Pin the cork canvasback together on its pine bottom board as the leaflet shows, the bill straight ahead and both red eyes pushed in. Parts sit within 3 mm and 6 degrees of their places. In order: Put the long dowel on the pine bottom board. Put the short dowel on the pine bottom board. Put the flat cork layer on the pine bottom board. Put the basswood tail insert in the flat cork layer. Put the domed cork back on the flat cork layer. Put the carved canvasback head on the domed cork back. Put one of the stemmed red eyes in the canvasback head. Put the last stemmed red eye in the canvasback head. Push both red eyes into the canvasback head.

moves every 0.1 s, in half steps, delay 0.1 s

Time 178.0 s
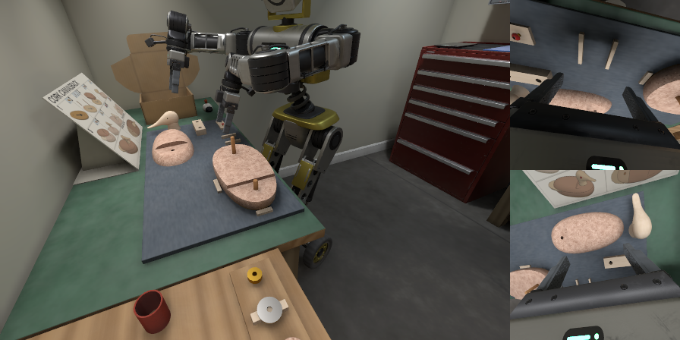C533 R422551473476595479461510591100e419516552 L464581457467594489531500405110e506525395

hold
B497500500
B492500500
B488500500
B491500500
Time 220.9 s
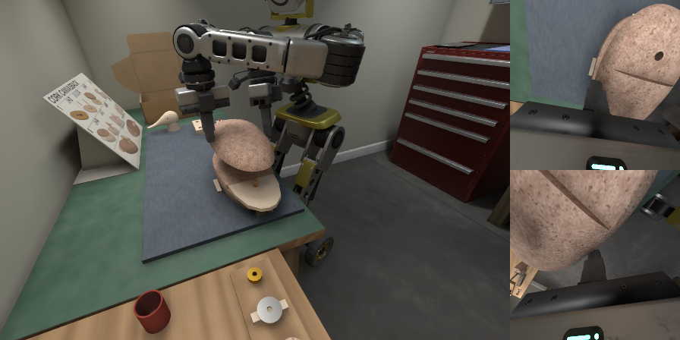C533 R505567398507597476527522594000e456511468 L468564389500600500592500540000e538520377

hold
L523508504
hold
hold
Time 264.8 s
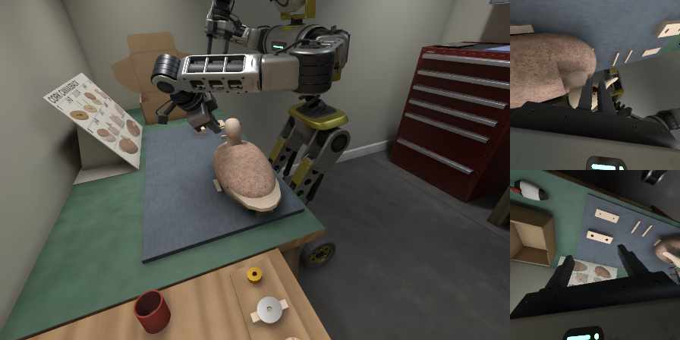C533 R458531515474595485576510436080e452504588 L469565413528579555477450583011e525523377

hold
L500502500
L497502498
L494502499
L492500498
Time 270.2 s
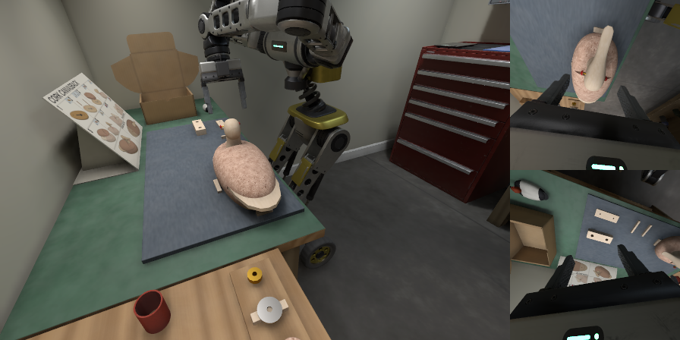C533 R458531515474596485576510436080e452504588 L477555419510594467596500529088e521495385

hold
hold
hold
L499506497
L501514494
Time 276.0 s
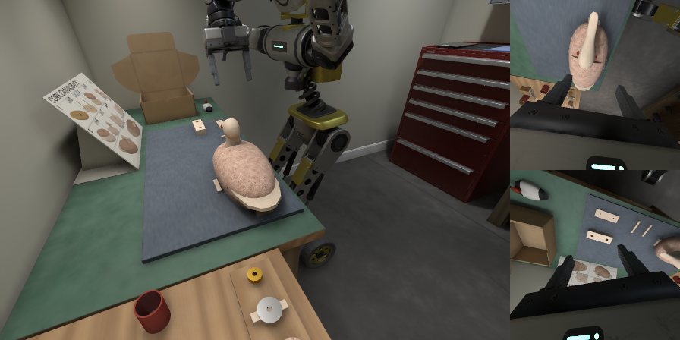C533 R458531515474595485576511436080e452504588 L483536422512594468594500535080e528480390

hold
hold
hold
hold
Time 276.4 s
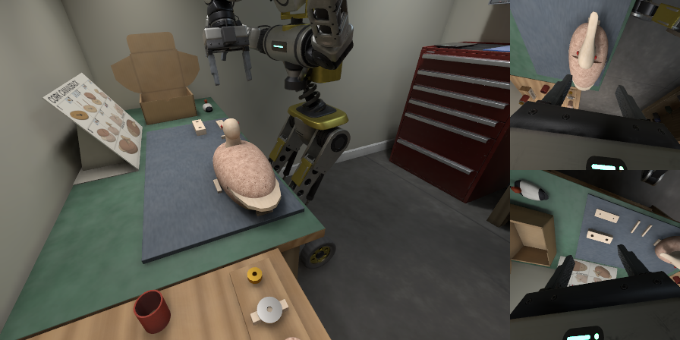C533 R458531515474595485576511436080e452504588 L483536422512594468594500535080e528480390

hold
hold
hold
hold
hold
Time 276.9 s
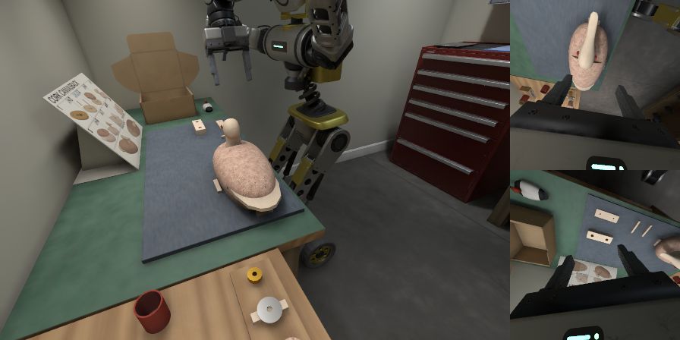C533 R458531515474595485576511436080e452504588 L483536422512594468594500535080e528480390

done
